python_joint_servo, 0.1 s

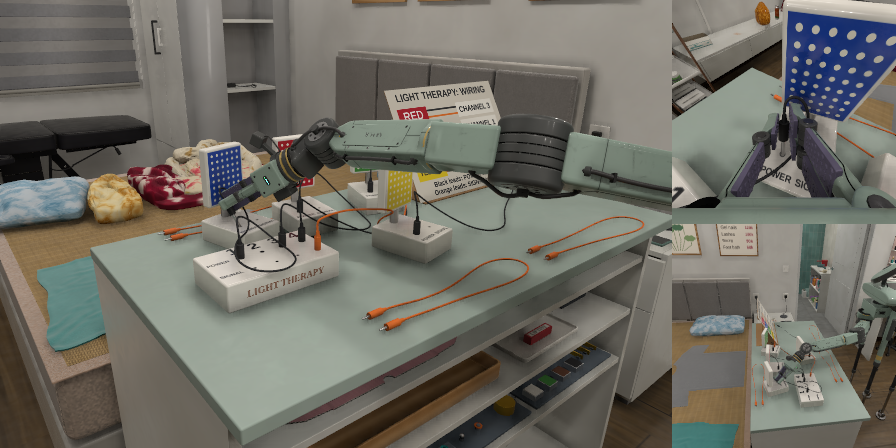R joints -59 103 109 58 113 36 -56, 963 462 937, 71 47 -53, 56 -83 2, 12. Torso joints 618. Base. Camera 51 897 1272, 74 -57 -36, -61 -80 1
arm.servo_j([-1.034, 1.803, 1.899, 1.020, 1.972, 0.622, -0.976])
arm.gripper.move(0.012)
torso.move(0.618)
base.move(0.000, 0.000, 0.000)

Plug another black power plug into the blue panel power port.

arm.servo_j([-1.042, 1.802, 1.903, 1.039, 1.992, 0.621, -1.000])
arm.gripper.move(0.000)
